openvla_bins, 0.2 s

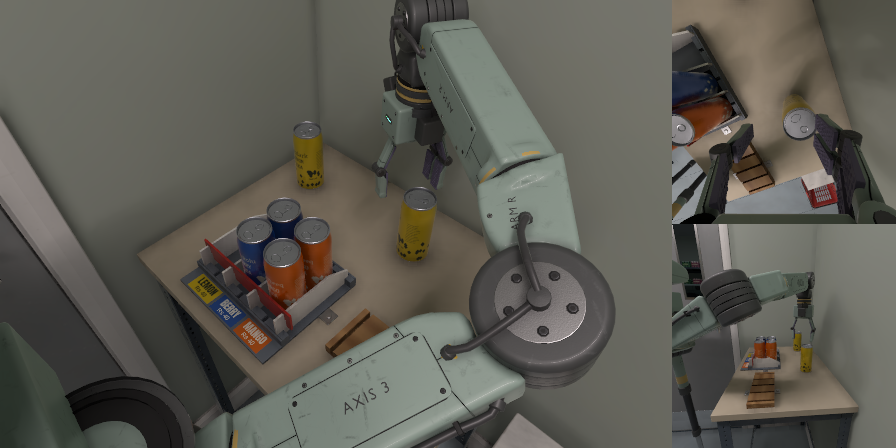R 110 -67 714, 1 69 72, 94 -26 24, 76. Base. Camera 645, -1 -69 -72

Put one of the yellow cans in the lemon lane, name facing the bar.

142 130 134 128 143 143 162 128 128 128
